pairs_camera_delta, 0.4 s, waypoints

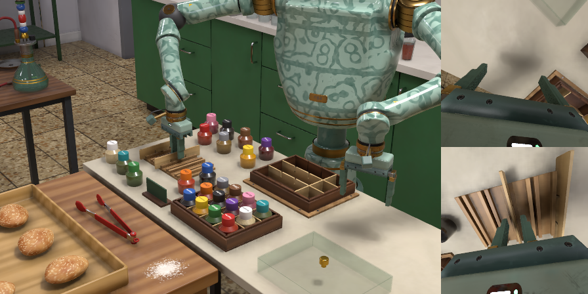R -139 20 2097, 1 91 42, -62 -32 72, 26. L 373 124 1667, 0 91 41, -86 -20 46, 110. Base. Camera 916, 0 -91 -41

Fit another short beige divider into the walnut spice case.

R: position x=+0 y=+1 z=+1 rotation rx=-0.1 ry=+0.4 rz=+0.1 grip=-26 | L: position x=+0 y=+0 z=+0 | base forward=+0 left=+0 turn_left=+0.0
